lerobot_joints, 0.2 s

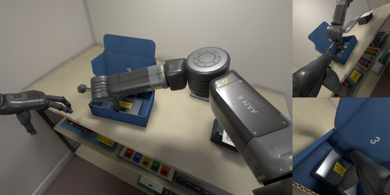R joints 96 5 -110 79 59 -87 105, 556 -19 19, -5 -13 -99, 89 -45 1, 96, tips 14 -16 122, 20 108 123, 4 104 125, -12 104 122, -28 100 104. L joints 81 71 -74 115 104 -52 -23, 441 215 133, 6 -13 -99, -48 87 -14, 96, tips 15 12 123, 24 -106 124, 7 -107 125, -10 -40 66, -22 -39 60. Torso joints 238. Base. Head -13 42. Camera 120 -16 526, 66 -16 -73, -22 -98 2
{"right_j1.pos": 96.1, "right_j2.pos": 4.6, "right_j3.pos": -110.0, "right_j4.pos": 79.0, "right_j5.pos": 59.2, "right_j6.pos": -86.7, "right_j7.pos": 104.7, "right_grip.pos": 100, "right_thumb_x.pos": 14.4, "right_thumb_y.pos": -15.7, "right_thumb_z.pos": 121.7, "right_index_x.pos": 19.7, "right_index_y.pos": 108.2, "right_index_z.pos": 123.1, "right_middle_x.pos": 3.9, "right_middle_y.pos": 103.8, "right_middle_z.pos": 125.4, "right_ring_x.pos": -12.4, "right_ring_y.pos": 103.6, "right_ring_z.pos": 121.6, "right_little_x.pos": -28.0, "right_little_y.pos": 100.3, "right_little_z.pos": 104.5, "left_j1.pos": 81.1, "left_j2.pos": 71.2, "left_j3.pos": -73.6, "left_j4.pos": 115.1, "left_j5.pos": 103.6, "left_j6.pos": -52.4, "left_j7.pos": -22.8, "left_grip.pos": 100, "left_thumb_x.pos": 15.4, "left_thumb_y.pos": 11.7, "left_thumb_z.pos": 122.9, "left_index_x.pos": 24.1, "left_index_y.pos": -106.0, "left_index_z.pos": 124.2, "left_middle_x.pos": 6.6, "left_middle_y.pos": -106.7, "left_middle_z.pos": 124.9, "left_ring_x.pos": -9.7, "left_ring_y.pos": -40.0, "left_ring_z.pos": 66.4, "left_little_x.pos": -21.7, "left_little_y.pos": -39.0, "left_little_z.pos": 59.9, "t1.pos": 237.8, "forward.pos": 0.0, "left.pos": 0.0, "turn_left.pos": 0.0, "pan.pos": -12.6, "tilt.pos": 41.7}

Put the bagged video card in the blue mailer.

{"right_j1.pos": 96.0, "right_j2.pos": 4.6, "right_j3.pos": -109.9, "right_j4.pos": 78.8, "right_j5.pos": 59.5, "right_j6.pos": -86.6, "right_j7.pos": 104.3, "right_grip.pos": 100, "right_thumb_x.pos": 15.4, "right_thumb_y.pos": -18.9, "right_thumb_z.pos": 119.6, "right_index_x.pos": 21.2, "right_index_y.pos": 118.9, "right_index_z.pos": 116.7, "right_middle_x.pos": 3.9, "right_middle_y.pos": 110.1, "right_middle_z.pos": 123.4, "right_ring_x.pos": -12.4, "right_ring_y.pos": 110.9, "right_ring_z.pos": 119.6, "right_little_x.pos": -27.5, "right_little_y.pos": 106.3, "right_little_z.pos": 101.0, "left_j1.pos": 81.1, "left_j2.pos": 71.2, "left_j3.pos": -73.6, "left_j4.pos": 115.1, "left_j5.pos": 103.6, "left_j6.pos": -52.4, "left_j7.pos": -22.7, "left_grip.pos": 100, "left_thumb_x.pos": 15.5, "left_thumb_y.pos": 11.5, "left_thumb_z.pos": 122.7, "left_index_x.pos": 24.5, "left_index_y.pos": -106.7, "left_index_z.pos": 123.8, "left_middle_x.pos": 6.5, "left_middle_y.pos": -106.8, "left_middle_z.pos": 124.9, "left_ring_x.pos": -9.9, "left_ring_y.pos": -40.8, "left_ring_z.pos": 65.6, "left_little_x.pos": -21.6, "left_little_y.pos": -39.1, "left_little_z.pos": 59.4, "t1.pos": 237.7, "forward.pos": 0.1, "left.pos": 0.1, "turn_left.pos": 0.0, "pan.pos": -12.6, "tilt.pos": 41.7}
